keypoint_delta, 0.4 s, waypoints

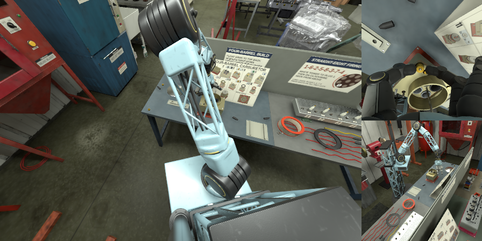R 183 672 698, 11 99 5, 92 -12 38, 19, tips 0 -25 158, 30 125 157, 0 18 159, -30 124 157. Base. Camera 1615, 0 83 55, 100 0 0

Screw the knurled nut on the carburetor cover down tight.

R474503513496500499505499502t500501500m500503502r500500500 B500500500
